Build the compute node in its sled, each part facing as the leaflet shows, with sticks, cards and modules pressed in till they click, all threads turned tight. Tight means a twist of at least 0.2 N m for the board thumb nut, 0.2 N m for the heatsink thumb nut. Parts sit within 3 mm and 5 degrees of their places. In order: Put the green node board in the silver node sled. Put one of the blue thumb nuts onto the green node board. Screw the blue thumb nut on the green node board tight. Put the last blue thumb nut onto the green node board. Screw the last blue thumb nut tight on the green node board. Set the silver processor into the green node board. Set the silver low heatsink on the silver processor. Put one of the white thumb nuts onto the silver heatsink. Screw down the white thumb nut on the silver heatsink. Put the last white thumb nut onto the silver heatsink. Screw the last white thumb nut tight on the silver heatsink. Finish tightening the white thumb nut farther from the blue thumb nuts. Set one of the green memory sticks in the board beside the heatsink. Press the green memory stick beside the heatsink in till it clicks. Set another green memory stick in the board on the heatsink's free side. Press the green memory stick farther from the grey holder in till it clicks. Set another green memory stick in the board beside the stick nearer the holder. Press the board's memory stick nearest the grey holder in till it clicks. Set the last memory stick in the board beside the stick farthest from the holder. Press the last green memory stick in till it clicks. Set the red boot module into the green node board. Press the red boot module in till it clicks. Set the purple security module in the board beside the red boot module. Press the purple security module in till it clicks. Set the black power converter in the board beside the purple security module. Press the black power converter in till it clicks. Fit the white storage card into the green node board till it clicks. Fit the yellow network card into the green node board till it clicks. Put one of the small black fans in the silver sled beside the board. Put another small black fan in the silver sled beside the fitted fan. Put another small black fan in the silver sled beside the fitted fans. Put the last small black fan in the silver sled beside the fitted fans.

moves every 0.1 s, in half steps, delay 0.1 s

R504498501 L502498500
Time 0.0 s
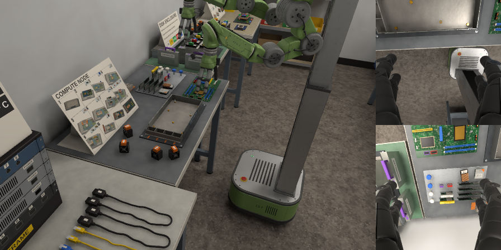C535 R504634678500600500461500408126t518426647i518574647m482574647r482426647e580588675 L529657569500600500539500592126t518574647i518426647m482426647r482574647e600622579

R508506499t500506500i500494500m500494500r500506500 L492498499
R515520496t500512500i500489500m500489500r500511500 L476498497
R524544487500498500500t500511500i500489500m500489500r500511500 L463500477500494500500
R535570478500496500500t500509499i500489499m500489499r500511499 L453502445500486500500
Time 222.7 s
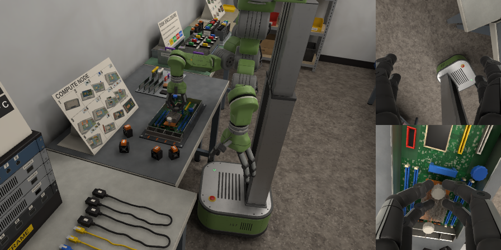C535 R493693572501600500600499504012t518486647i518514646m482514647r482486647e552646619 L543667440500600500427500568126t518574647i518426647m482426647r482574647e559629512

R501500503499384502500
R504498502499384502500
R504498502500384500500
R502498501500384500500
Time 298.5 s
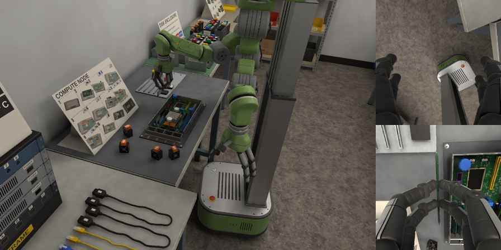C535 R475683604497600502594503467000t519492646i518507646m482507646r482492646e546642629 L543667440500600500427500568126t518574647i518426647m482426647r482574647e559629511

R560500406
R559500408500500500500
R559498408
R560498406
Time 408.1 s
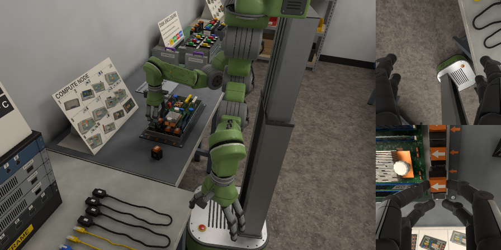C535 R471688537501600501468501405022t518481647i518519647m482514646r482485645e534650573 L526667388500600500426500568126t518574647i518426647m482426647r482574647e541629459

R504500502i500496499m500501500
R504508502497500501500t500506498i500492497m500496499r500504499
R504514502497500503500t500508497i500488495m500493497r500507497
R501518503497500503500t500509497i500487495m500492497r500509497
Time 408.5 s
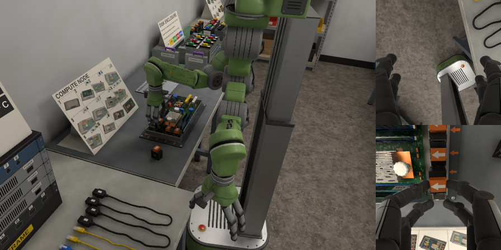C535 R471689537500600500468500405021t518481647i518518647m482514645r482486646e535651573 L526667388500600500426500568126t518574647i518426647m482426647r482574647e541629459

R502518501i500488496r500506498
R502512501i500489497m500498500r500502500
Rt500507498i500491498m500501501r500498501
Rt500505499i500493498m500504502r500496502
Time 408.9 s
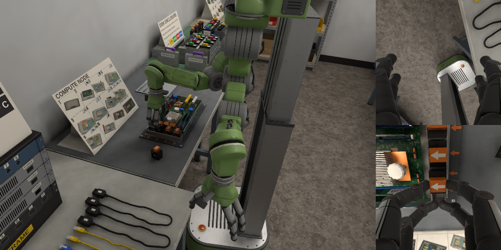C535 R471693537499600499468498405020t518482646i518518646m482508643r482492643e536653574 L526667388500600500426500568126t518574647i518426647m482426647r482574647e541629459

Rt500504499i500494498m500505502r500495502
Rt500503499i500495498m500505502r500495501
R502506501i500496499m500504501r500495501
R502512501t500503499m500503501
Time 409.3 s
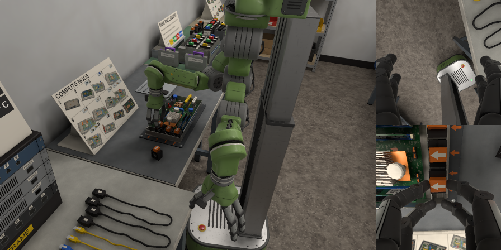C535 R471693537499600498468498405021t518481647i518519647m482512645r482488645e536653574 L526667388500600500426500568126t518574647i518426647m482426647r482574647e541629459

R502516501i500497499
R502516501t500502499m500502500
Rr500499500
Ri500496499m500501500
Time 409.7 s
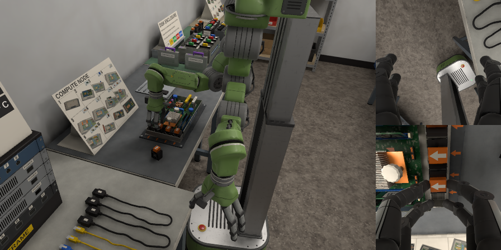C535 R471696537499600499468498405022t518481647i518519647m482515646r482485646e537654574 L526667388500600500426500568126t518574647i518426647m482426647r482574647e541629459

Rt500505499i500492498m500496499r500504499
Rt500509497i500487495m500491497r500509497
R503500503t500508497i500488496
Rt500502499i500497499m500501500r500499500
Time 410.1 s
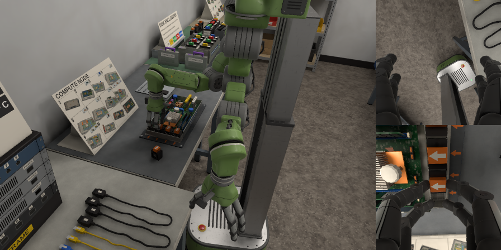C535 R471696537499600498468498405021t518482647i518518647m482510644r482489644e537654574 L526667388500600500426500568126t518574647i518426647m482426647r482574647e541629459

Rt500499500i500501500m500507502r500493502
Rt500498500i500502500m500509502r500491502
Rt500497500i500503500m500507501r500493501
Rt500497500i500503500m500505501r500495501
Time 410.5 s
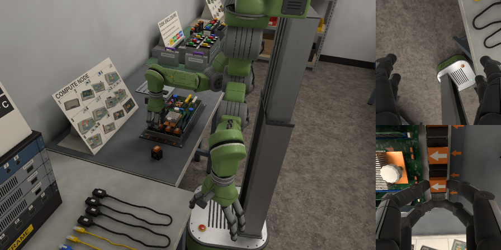C535 R471696537499600498468498405024t518480647i518520647m482515645r482484645e537654574 L526667388500600500426500568126t518574647i518426647m482426647r482574647e541629459

Rt500496500i500505500m500506501r500494501
Rm500506501r500494501
Ri500502500
hold
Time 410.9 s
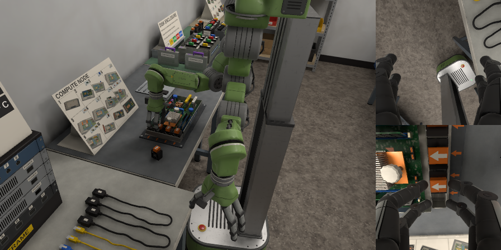C535 R471696537499600498468498405033t518476647i518525647m482522646r482478646e537654574 L526667388500600500426500568126t518574647i518426647m482426647r482574647e541629459

R502496501m500502500r500498500
R502484501
R502472501
R502466501
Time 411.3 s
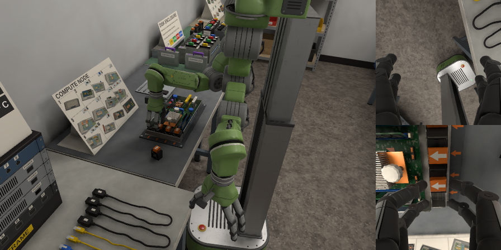C535 R471694537499600498468498405033t518476647i518525647m482524646r482476646e536653574 L526667388500600500426500568126t518574647i518426647m482426647r482574647e541629459

R502468501
R502480501
hold
hold
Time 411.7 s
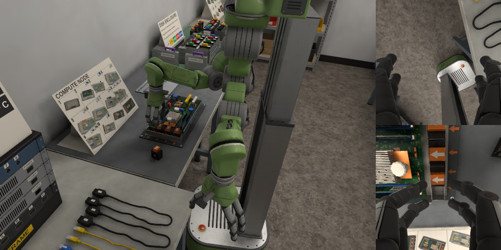C535 R471689537499600498468498405033t518476647i518525647m482524646r482475646e535652573 L526667388500600500426500568126t518574647i518426647m482426647r482574647e541629459

R502496496500488500500m500501500
R502494490500474500500
R502494479502452501500
R501496472502434501500
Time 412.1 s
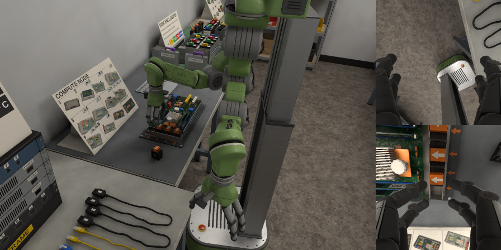C535 R471688536499600499477498403033t518476647i518525647m482525646r482475646e535651573 L526667388500600500426500568126t518574647i518426647m482426647r482574647e541629459

R501498468501424503500
R502498466499422502500
R502498466500420500500
R501498468502420501500
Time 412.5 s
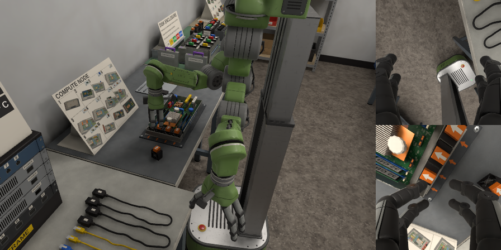C535 R471688529499600499531499405033t518476647i518525647m482525646r482475646e533649570 L526667388500600500426500568126t518574647i518426647m482426647r482574647e541629459

R501500468499422502500
R502500466499422502500
R502498466499420502500
R502498466500420500500
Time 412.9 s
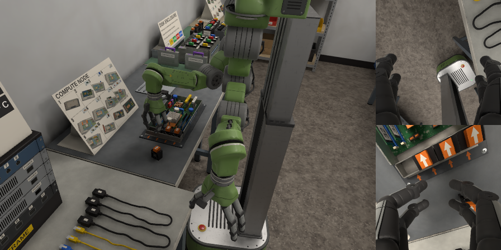C535 R471688520499600499584501445033t518476647i518525647m482525646r482475646e531645565 L526667388500600500426500568126t518574647i518426647m482426647r482574647e541629459

R502498466502422501500
R502498466499420502500
R501498468499420502500
R501498468500422500500
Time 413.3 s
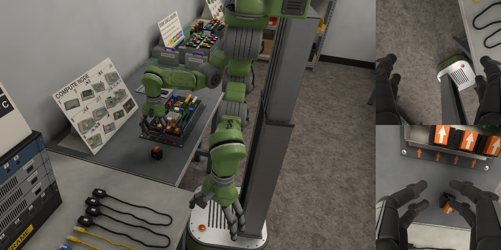C535 R471688513499600499600501495033t518476647i518525647m482525646r482475646e529643562 L526667388500600500426500568126t518574647i518426647m482426647r482574647e541629459

R502498466500422500500
R502498466499420502500
R502500466499422502500
R502504470500428500500
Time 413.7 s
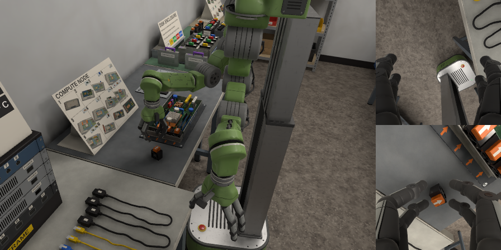C535 R470688504499600499581501559033t518476647i518525647m482525646r482475646e526639556 L526667388500600500426500568126t518574647i518426647m482426647r482574647e541629459

R502514479500448500500
R502524490499470502500
R501516498
R502504501
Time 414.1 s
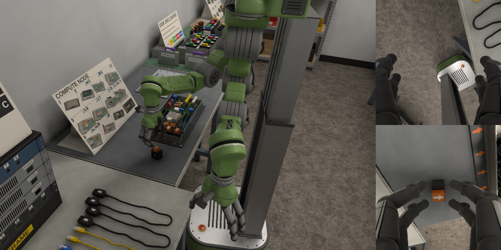C535 R470692500499600500557500582033t518476647i518525647m482525646r482475646e526638554 L526667388500600500426500568126t518574647i518426647m482426647r482574647e541629459

hold
R501500503500500500500
R501500503
hold
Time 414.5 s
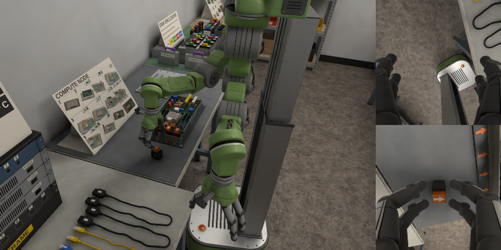C535 R470692500499600500557501582033t518476647i518525647m482525646r482475646e526638554 L526667388500600500426500568126t518574647i518426647m482426647r482574647e541629459

R504510502
R506520501500498500500
R506524502
R504522502
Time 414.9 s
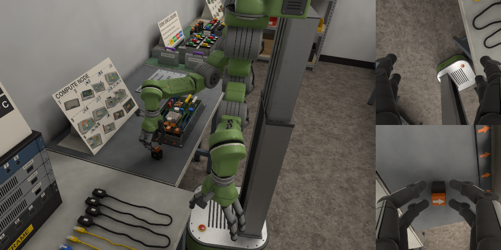C535 R471695500500600500556500583033t518476647i518525647m482525646r482475646e526639554 L526667388500600500426500568126t518574647i518426647m482426647r482574647e541629459

R502514501
hold
hold
Rt500503500i500497500m500498500r500502500
Rt500505500i500494500m500496500r500504500
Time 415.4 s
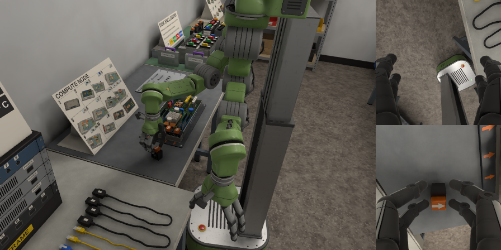C535 R471698500500600500556500583033t518476647i518525647m482525646r482475646e526640554 L526667388500600500426500568126t518574647i518426647m482426647r482574647e541629459

Rt500505500m500496500r500504500
Rt500505500i500495500m500496500r500504500
Rt500503500m500496500r500504500
Rt500504499i500493498m500495499r500505499
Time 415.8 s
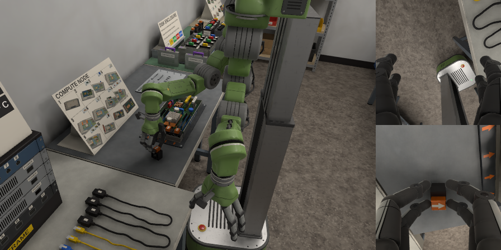C535 R471698500499600500556501583020t518482647i518518647m482520646r482480646e526640554 L526667388500600500426500568126t518574647i518426647m482426647r482574647e541629459

R503496503t500512495i500481492m500483493r500518493
R503488503t500499500i500501500m500498500r500502500
R502480501i500505502m500498501
R502476501t500493503r500501501
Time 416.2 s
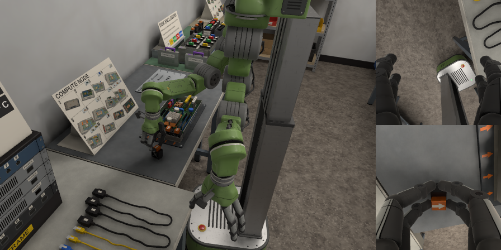C535 R471696500499600500556501583012t518485646i518513645m482520647r482481647e526640554 L526667388500600500426500568126t518574647i518426647m482426647r482574647e541629459

R502476501
hold
R501494503i500501500m500496499r500503499
Rr500504499
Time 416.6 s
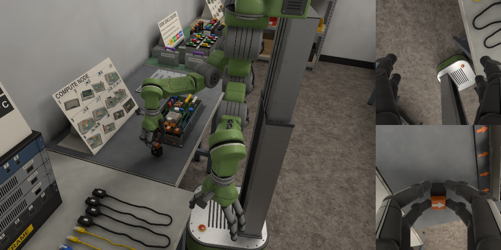C535 R471693500499600500556501583019t518482647i518517647m482519647r482480647e526639554 L526667388500600500426500568126t518574647i518426647m482426647r482574647e541629459

hold
Rm500496499
Rr500505499
R502496501m500495498r500505498
R502484501
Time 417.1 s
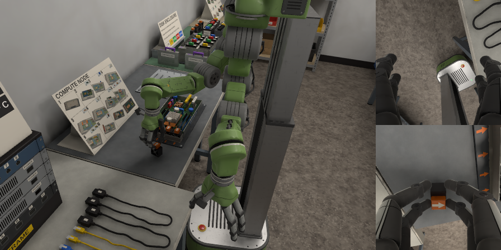C535 R471693500499600500556500583019t518482647i518517647m482519647r482481647e526639554 L526667388500600500426500568126t518574647i518426647m482426647r482574647e541629459

R503466503r500505498
R502442512500498500500m500495498r500506498
R496424524500496500500
R488442554500490500500m500494498
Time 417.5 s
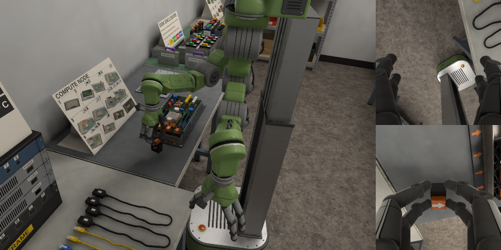C535 R471686501499600500555501583019t518482647i518517647m482519647r482481647e526637554 L526667388500600500426500568126t518574647i518426647m482426647r482574647e541629459

R481470583500484500500
R478490600501482498500
R478496601501482498500r500507498
R476500601502482501500
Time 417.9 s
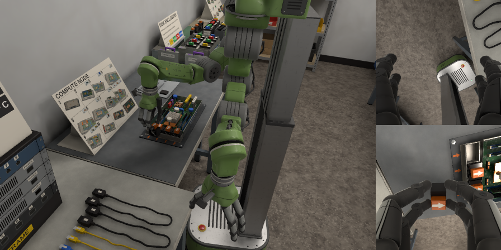C535 R467678516499600499547501588019t518482647i518517647m482519647r482481647e527635562 L526667388500600500426500568126t518574647i518426647m482426647r482574647e541629459

R477504597502482501500m500493498
R482520582502484501500
R487538560502488501500r500507498
R495544533
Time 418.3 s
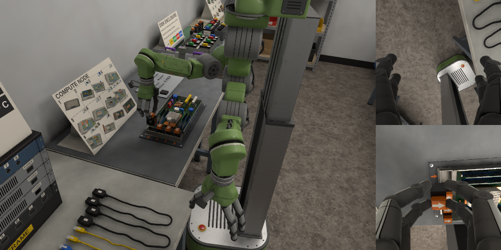C535 R461680537499600499535501594019t518482647i518517647m482519647r482481647e529636571 L526667388500600500426500568126t518574647i518426647m482426647r482574647e541629459

R499536513m500492498r500508498
R501518503r500508497
R502504501
Rm500492497
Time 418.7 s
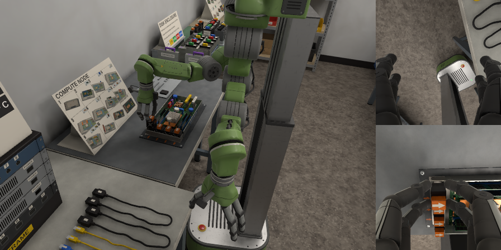C535 R460688541500600500532500595019t518482647i518517647m482519647r482482647e530639573 L526667388500600500426500568126t518574647i518426647m482426647r482574647e541629459

Rr500508497
R502500501m500491497
R502508501503498499500
R502514501r500509497
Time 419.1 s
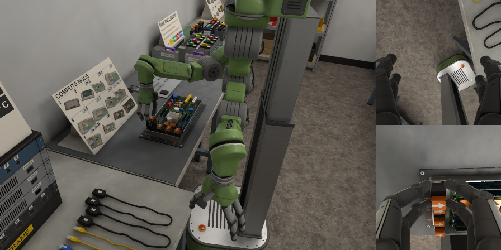C535 R460688541499600500532500595019t518482647i518517647m482518647r482482647e529639573 L526667388500600500426500568126t518574647i518426647m482426647r482574647e541629459

R502518501503500499500
R502520501m500491497
hold
R504502502
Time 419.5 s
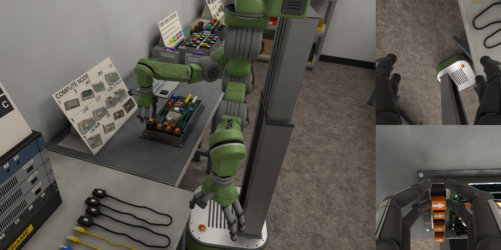C535 R460692541500600502532498595019t518482647i518517647m482518647r482482647e529640572 L526667388500600500426500568126t518574647i518426647m482426647r482574647e541629459

Rm500490497
Rr500510497
R502500501
R502506501
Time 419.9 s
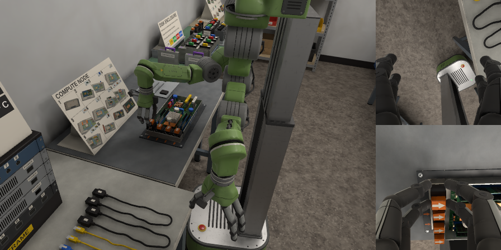C535 R460692541500600502532498595019t518482647i518517647m482518647r482482647e529640572 L526667388500600500426500568126t518574647i518426647m482426647r482574647e541629459

R502514501
R501516503
R501516503
Rm500489496
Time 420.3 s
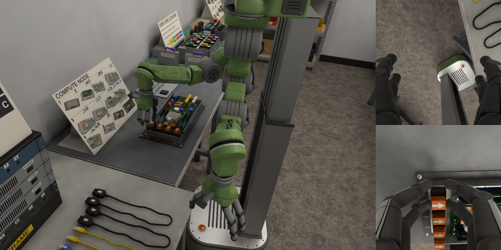C535 R460695541500600502532498595019t518482647i518517647m482518647r482482647e530641572 L526667388500600500426500568126t518574647i518426647m482426647r482574647e541629459

R504502502r500511497
hold
hold
Rt500498500i500503500m500492497r500508497
Rt500493500i500507500m500497497r500503498
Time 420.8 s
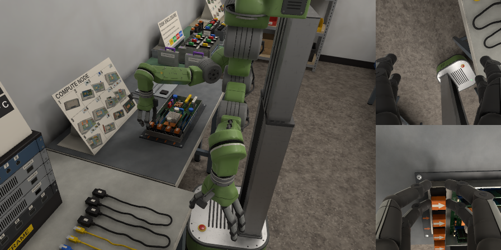C535 R460696541500600502532498595019t518482647i518517647m482518647r482482647e530642573 L526667388500600500426500568126t518574647i518426647m482426647r482574647e541629459

Rm500498497r500502498
Rm500499498r500501498
Rm500500499r500500499
Rm500501499r500499499
R502496501m500501500r500498500
